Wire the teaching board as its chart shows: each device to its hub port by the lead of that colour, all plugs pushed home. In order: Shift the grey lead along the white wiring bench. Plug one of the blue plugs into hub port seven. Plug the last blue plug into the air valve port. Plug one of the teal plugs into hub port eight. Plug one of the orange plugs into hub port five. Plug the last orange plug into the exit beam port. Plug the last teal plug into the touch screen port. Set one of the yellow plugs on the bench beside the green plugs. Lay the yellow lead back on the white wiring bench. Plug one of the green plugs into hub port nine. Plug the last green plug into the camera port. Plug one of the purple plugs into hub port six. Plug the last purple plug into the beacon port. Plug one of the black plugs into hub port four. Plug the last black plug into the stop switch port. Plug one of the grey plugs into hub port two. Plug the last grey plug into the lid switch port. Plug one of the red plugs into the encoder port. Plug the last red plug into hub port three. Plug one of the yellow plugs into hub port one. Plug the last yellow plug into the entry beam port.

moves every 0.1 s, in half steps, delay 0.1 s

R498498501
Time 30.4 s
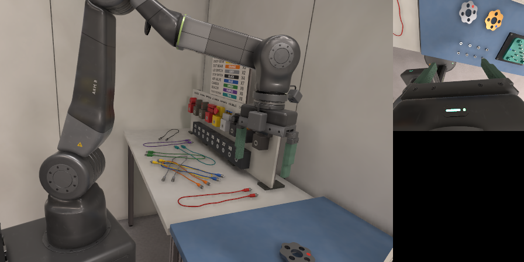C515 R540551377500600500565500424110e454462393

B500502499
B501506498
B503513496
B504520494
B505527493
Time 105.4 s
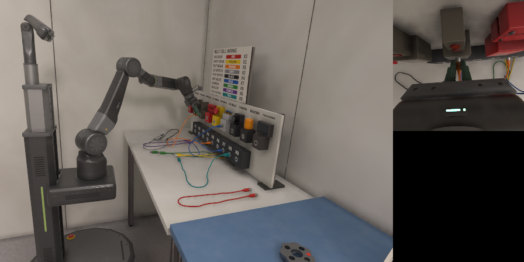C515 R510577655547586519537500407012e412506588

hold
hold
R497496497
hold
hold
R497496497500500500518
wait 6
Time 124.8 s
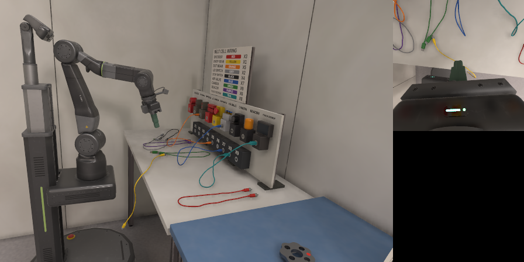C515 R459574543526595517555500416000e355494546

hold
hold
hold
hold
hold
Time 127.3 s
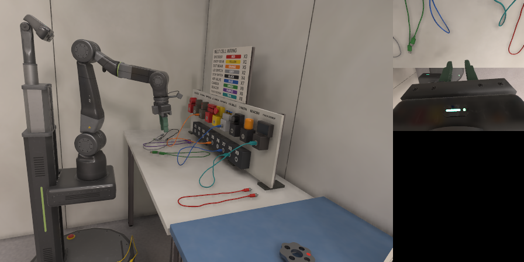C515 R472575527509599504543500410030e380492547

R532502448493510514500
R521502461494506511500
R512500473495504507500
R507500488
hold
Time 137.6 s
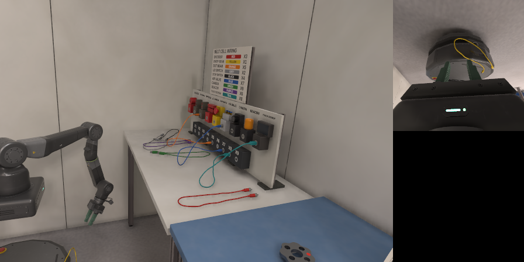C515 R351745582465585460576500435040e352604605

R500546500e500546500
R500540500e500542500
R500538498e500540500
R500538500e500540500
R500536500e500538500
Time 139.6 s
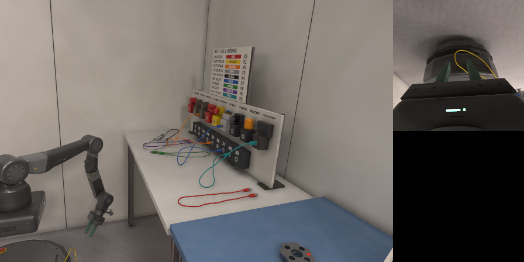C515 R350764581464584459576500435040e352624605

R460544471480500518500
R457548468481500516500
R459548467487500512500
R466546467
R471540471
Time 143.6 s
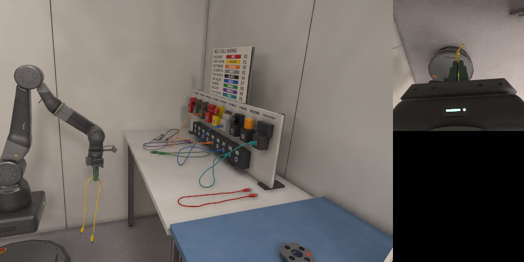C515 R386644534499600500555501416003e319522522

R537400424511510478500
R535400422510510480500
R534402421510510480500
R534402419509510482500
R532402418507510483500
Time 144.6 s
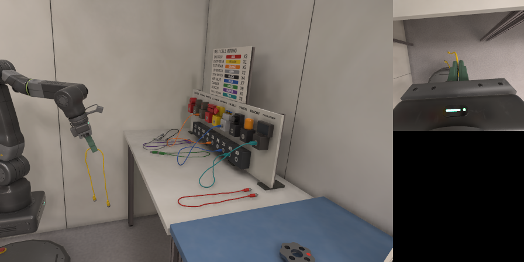C515 R404588490535592516540501408003e297519512

R523398432
R517406440499502497500
R514418454
R509430467
R506446479
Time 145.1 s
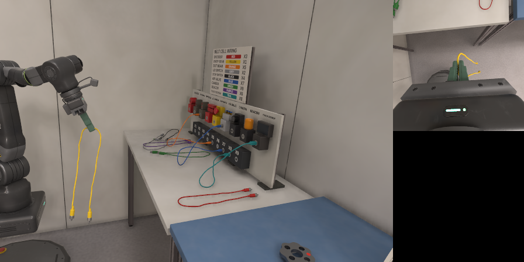C515 R409560471539591516538500407003e307519508

R503462486
R500480494
hold
R499498502
hold
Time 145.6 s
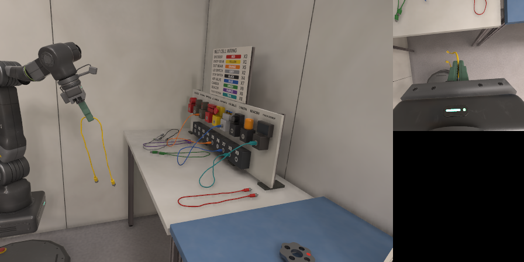C515 R410553468539590516537500407003e309520507

hold
R499496502
R499484502e500486500
R497468501e500468500
R497454501e500458500
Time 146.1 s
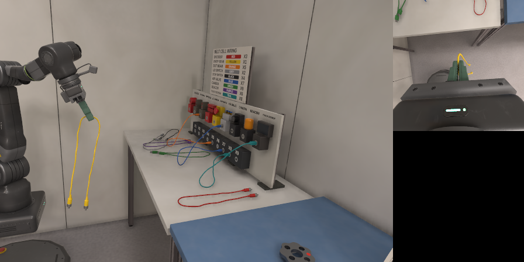C515 R410551468539591516537500407003e310519507

R499446502e503458499
R499450502e503460499
R499458502e500460500
R497458501e500460500
R497460501e500460500
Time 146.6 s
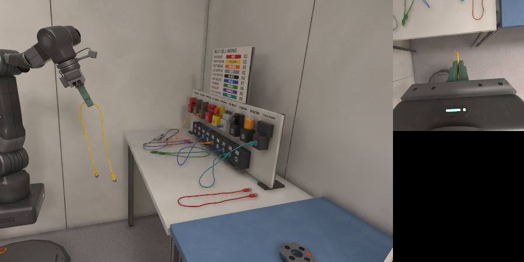C515 R410539468539591516537500407003e310507507

R499462502e500460500
R499460502e500460500
R499460502e500460500
R497468501e497460501
R497484501e497472501
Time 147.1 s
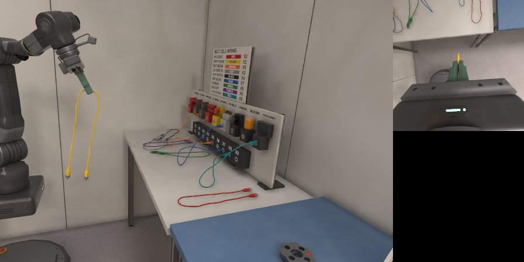C515 R410528468539591516537500407003e310496507

hold
hold
hold
hold
R499498502
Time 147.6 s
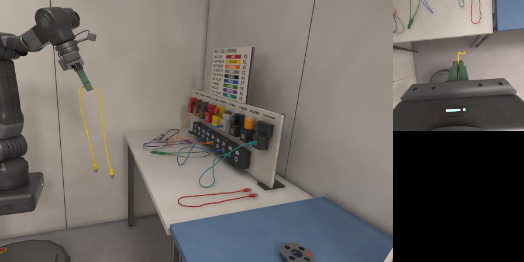C515 R410526468539590516537500407003e309493507

hold
hold
hold
hold
hold
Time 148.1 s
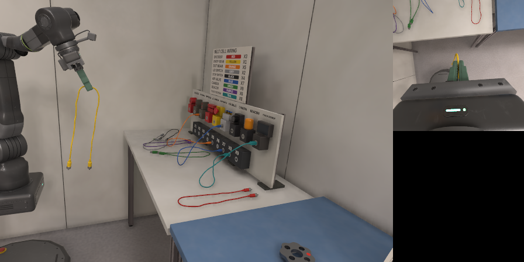C515 R410526468539591516537500407003e310493507

hold
hold
hold
hold
hold
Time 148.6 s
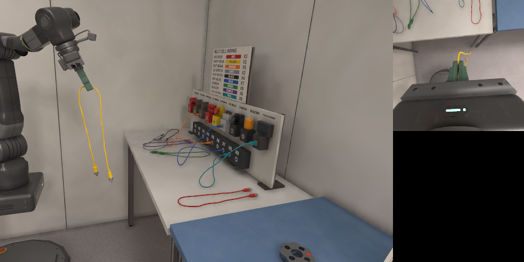C515 R410526468539590516537500407003e310493507

hold
hold
hold
hold
hold
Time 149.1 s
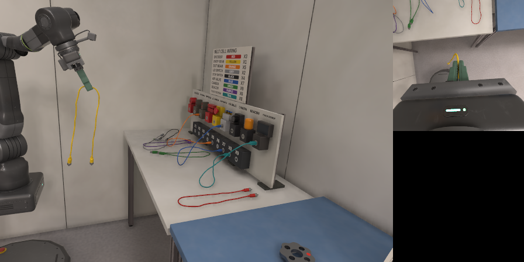C515 R410526468539591516537500407003e310493507

hold
hold
hold
hold
hold
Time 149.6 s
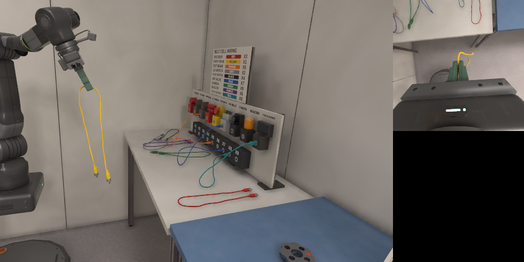C515 R410526468539590516537500407003e310493507

hold
hold
hold
hold
hold
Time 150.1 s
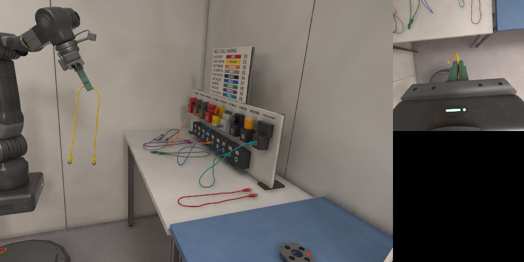C515 R410526468539591516537500407003e310493507

hold
hold
hold
hold
hold
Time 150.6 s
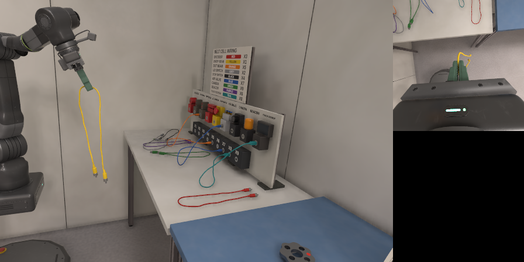C515 R410526468539590516537500407003e310493507

hold
hold
hold
hold
hold
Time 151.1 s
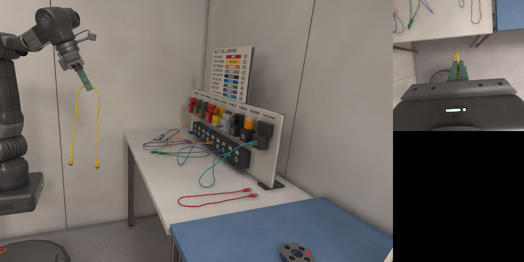C515 R410526468539591516537500407003e310493507

hold
hold
hold
hold
hold
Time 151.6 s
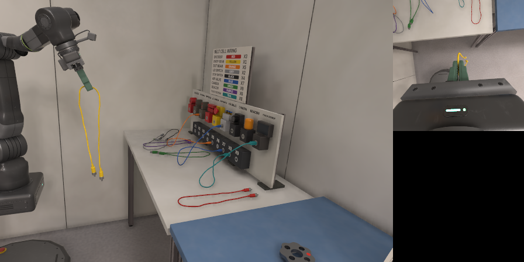C515 R410526468539590516537500407003e310493507

hold
hold
hold
hold
hold
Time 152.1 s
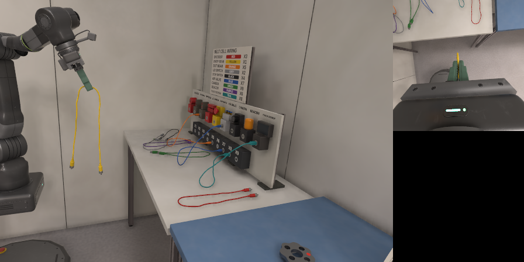C515 R410526468539591516537500407003e310493507

hold
hold
hold
hold
hold
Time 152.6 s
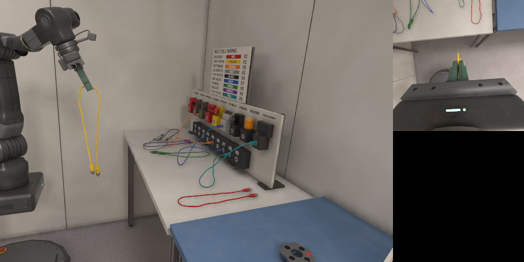C515 R410526468539590516537500407003e310493507

hold
hold
hold
hold
hold
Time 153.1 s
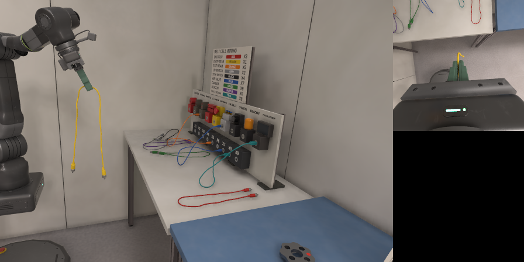C515 R410526468539590516537500407003e310493507

hold
hold
hold
hold
hold
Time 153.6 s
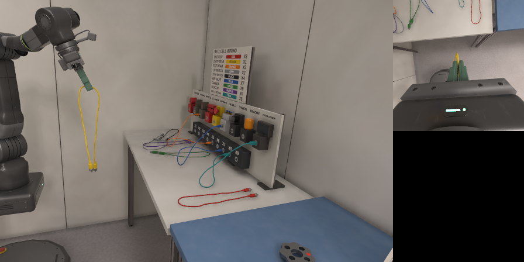C515 R410526468539590516537500407003e310493507

hold
hold
hold
B505500500
B514500500
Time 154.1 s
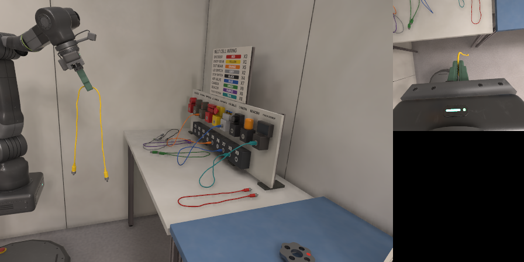C515 R410526468539590516537500407003e310493507

B525500501
B536501501
B545501501
B552501501
B558500501
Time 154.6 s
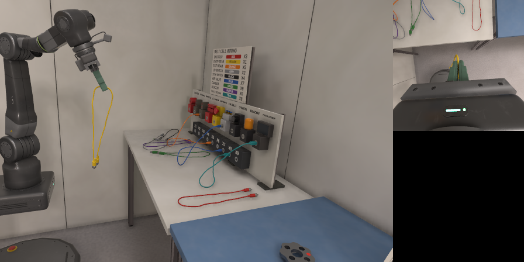C515 R427526476539590516538500407003e329493515

B563500501
B565501501
B566501501
B565501501
B561501501
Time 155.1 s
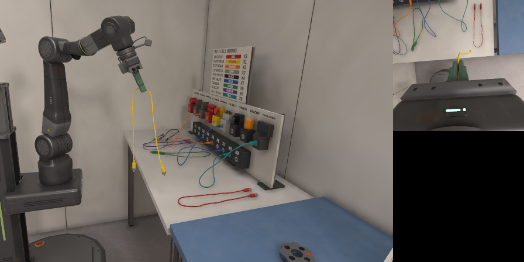C515 R457526488539591516538500408003e356493526

B556501501
B550500501
B542500501
B533500501
B523500500
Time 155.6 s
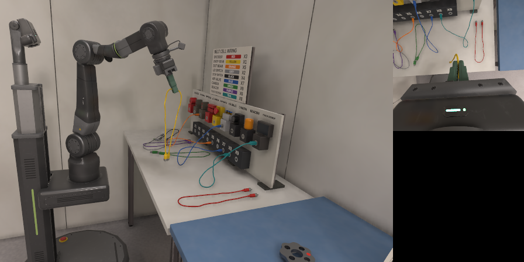C515 R485526500539591516538500408003e383493537

B512500500
hold
hold
hold
hold
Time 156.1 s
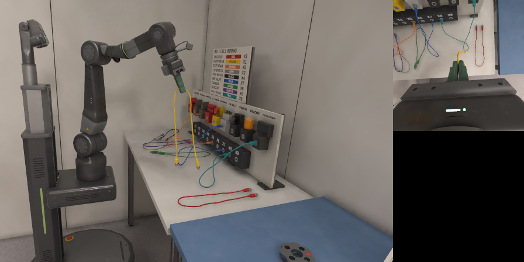C515 R490526502539590516538500408003e389493540

hold
R500512485
R500528468
R500548457
R498564458
